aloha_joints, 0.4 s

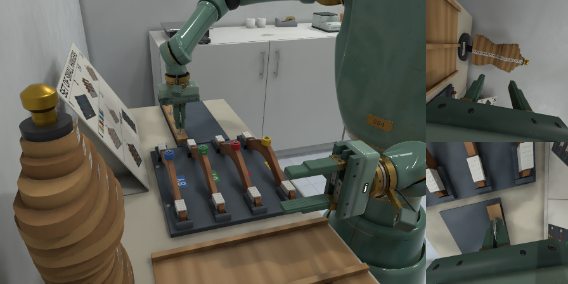R joints 73 74 -93 97 101 -77 -23, 411 -447 53, 0 0 -100, 94 -34 0, 3. L joints 38 37 -68 111 -35 -52 15, 540 78 189, 93 -36 0, 0 0 100, 52. Torso joints 355. Base. Camera 869 322 487, -53 -70 -49, -80 60 0
[0.665, 0.641, -1.193, 1.937, -0.603, -0.901, 0.264, 0.47, 1.266, 1.287, -1.626, 1.689, 1.770, -1.344, -0.396, 0.03, 0.355, 0.000, 0.000, 0.000]

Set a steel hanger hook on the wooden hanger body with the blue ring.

[0.666, 0.642, -1.192, 1.938, -0.601, -0.901, 0.263, 0.47, 1.360, 1.294, -1.668, 1.725, 1.813, -1.403, -0.354, 0.00, 0.354, 0.000, 0.000, 0.000]
